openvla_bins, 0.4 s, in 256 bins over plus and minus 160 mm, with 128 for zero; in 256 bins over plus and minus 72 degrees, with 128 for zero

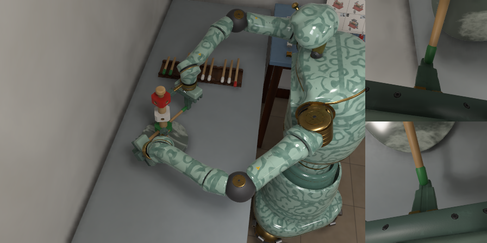R 23 -65 1522, 0 65 76, -76 -50 42, 0. L -178 112 1379, -52 9 85, 54 80 25, 0. Base. Camera 1232, -1 -63 -77

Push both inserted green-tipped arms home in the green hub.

126 130 126 128 128 128 0 131 125 131 128 128 128 0 128 128 128
